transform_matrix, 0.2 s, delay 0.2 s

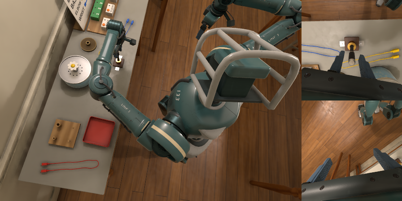R 233 -345 300, 0 0 -100, 0 100 0, 110. L 529 -23 121, 0 0 -100, -28 96 0, 38. Base. Camera 117 338 1026, 10 -29 -95, -75 -65 12
right matrix: -1.000 0.000 0.000 0.233 0.000 1.000 0.000 -0.345 0.000 0.000 -1.000 0.300; gripper: 0.110
left matrix: -0.960 -0.280 0.003 0.529 -0.280 0.960 -0.002 -0.023 -0.003 -0.003 -1.000 0.121; gripper: 0.038
base: 0.000 0.000 0.000

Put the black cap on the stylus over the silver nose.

left matrix: -0.960 -0.280 0.002 0.529 -0.280 0.960 -0.002 -0.022 -0.002 -0.003 -1.000 0.135; gripper: 0.040
